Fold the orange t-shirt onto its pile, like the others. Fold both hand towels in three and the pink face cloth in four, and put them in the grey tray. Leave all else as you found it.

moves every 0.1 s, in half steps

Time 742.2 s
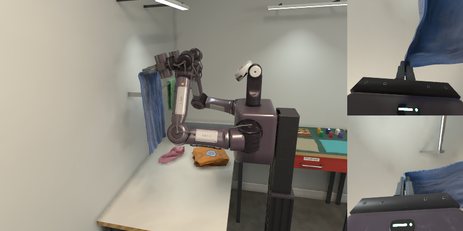C518 R478539614407526526525597493003e539598638 L463539558407526525525597493003e504603510

hold
hold
hold
hold
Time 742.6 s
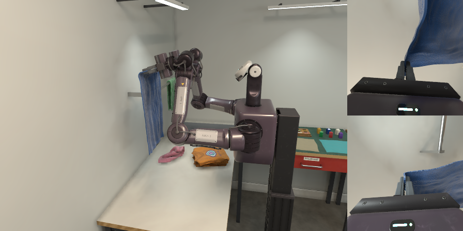C518 R478539614407526526525597493003e539598638 L463539558407526525525597493003e504603510

hold
hold
hold
hold
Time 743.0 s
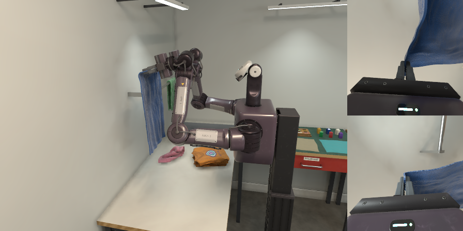C518 R478539614407526526525597493003e539598638 L463539558407526525525597493003e504603510

hold
hold
hold
R496514501 L496514501
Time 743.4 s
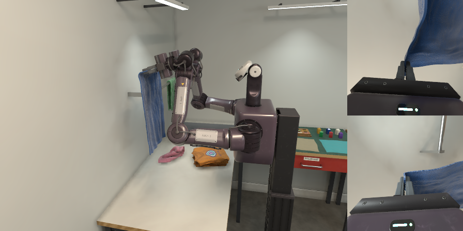C518 R478539614407526526525597493003e539598638 L463539558407526525525597493003e504603510

R488530503 L488530503
R479548506 L479548506
R471562508 L473562507
R469566508 L473568507
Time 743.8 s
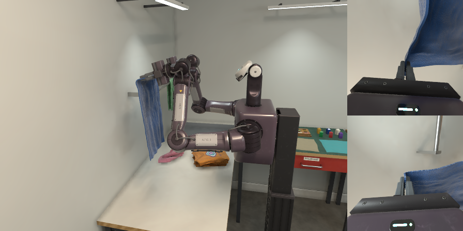C518 R473550615407526525525597493003e540608639 L458549559407526526525597493003e504612508

R472566505 L473568507
R476566504e506558498 L475566507500498500500
R477566506e507558496 L477566506
R475566507e507564488 L479568506
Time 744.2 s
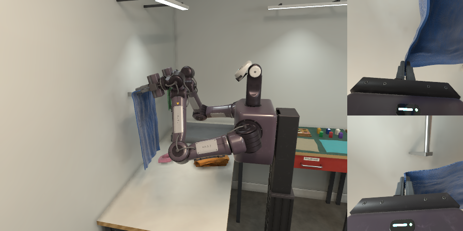C518 R466565616407526525525597493003e541620640 L451565561407526525525597493003e506625506

R475568507499500498500e509566479 L476570504
R477570506498498494500e508560475 L476570504500500494500
R476570504497500490500 L477570506499500490500
R477572506497500488500 L477570506497500488500
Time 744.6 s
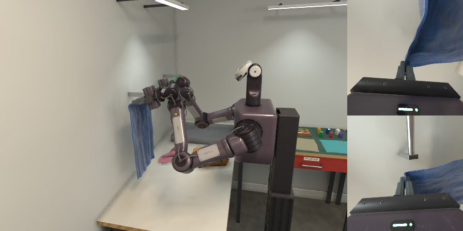C518 R461579618407529524528596493003e543632637 L446579562407529525528596493003e510637506

R479572506497500488500 L477572508496500486500
R479572506496500486500 L479572508496500486500
R481570505496500485500 L481572505496498486500
R485572504496500485500 L485572504496500485500
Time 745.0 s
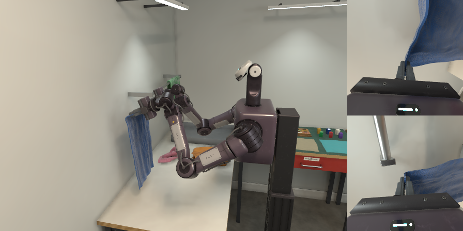C518 R455595619411538524537592490003e546642631 L441595564411538524537592490003e514645508

R492574502495500483500 L490574503495500483500e517524518
R512570497496500485500 L510570497496500485500
R531564492497500488500 L533562493496500486500
R548556487497500490500e525514537 L550558486497500488500
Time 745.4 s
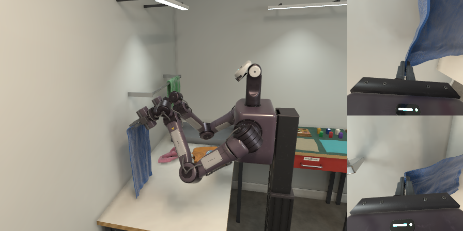C518 R456613619416550522548587487003e550649632 L441613564416550522548587487003e518650506

R556552485497500490500 L556554485497500490500
R556554485497500488500 L556552485497500488500
R556556485496500485500 L554554485496500486500
R554554485496500485500 L554556485496500485500
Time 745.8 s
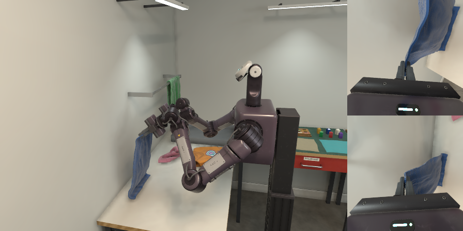C518 R468626616421557521555582485003e557649643 L453626560421557521555582485003e520654494

R556554485496500486500e528500534 L555554487496500486500e512504459
R558554484497500488500 L556552487497500488500e512504459
R558552484497500488500 L558552484497500488500e516508460
R556552485497500488500 L558552484497500488500e517510464
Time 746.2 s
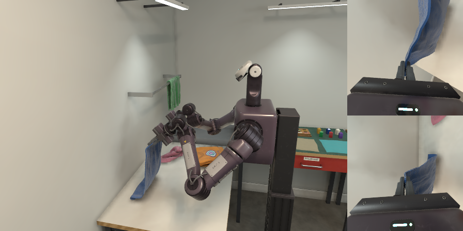C518 R480638613426564519562576483003e564649652 L465638557426565520563576483003e523655483

R556552485497500488500 L556552485497500488500e518508466
R556554485496500486500 L555554487496500486500e518508468
R556554485496500485500 L556554487496500486500
R556556485495500483500 L556556487495500483500
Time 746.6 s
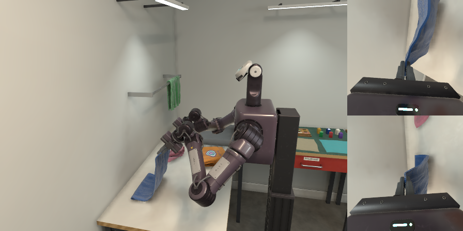C518 R492650610433572518569570481003e571650657 L477650554433572518569570482003e527656475

R556556485497500480500 L556556485495500481500
R556556485496500478500 L556556485494500479500
R556556485495500481500 L556556485494500479500
R556556485495500481500e522512504 L556558485495500481500e519508485
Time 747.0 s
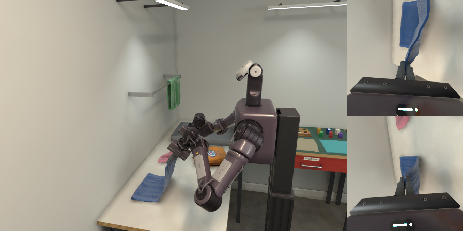C518 R504663606444581515579558479003e577653659 L489663551444582515579558479003e532658470

R556556485495500481500e521510502 L558556486495500481500
R556556485495500481500e525514499 L556556487495500481500
R556556485495500481500e526518497 L556556485495500481500
R556556485495500481500e526518497 L556556485495500481500
